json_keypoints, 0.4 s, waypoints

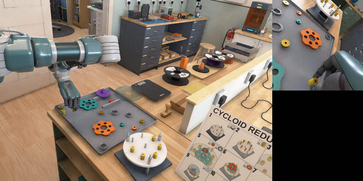R 356 -47 55, 0 0 -100, -1 -100 0, 3, tips 14 32 124, 17 57 125, 7 43 68, -10 40 61, -21 40 55. Base. Camera -46 -775 659, 65 56 -51, 70 -70 12
{"arm": {"points": [356.6, -46.5, 175.5, 356.5, -35.5, 55.5, 356.1, -58.1, 55.5], "thumb": [13.8, 32.4, 124.2], "index": [17.1, 56.6, 125.5], "middle": [6.6, 43.4, 68.3], "ring": [-9.6, 39.9, 60.8], "little": [-20.9, 39.6, 55.1]}, "base": [0.0, 0.0, 0.000]}

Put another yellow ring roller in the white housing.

{"arm": {"points": [369.7, -135.0, 213.4, 370.0, -125.2, 93.4, 368.1, -145.1, 93.4], "thumb": [17.1, 48.2, 119.2], "index": [18.8, 42.4, 119.9], "middle": [6.6, 43.4, 64.8], "ring": [-9.7, 40.4, 58.1], "little": [-21.2, 40.8, 52.3]}}
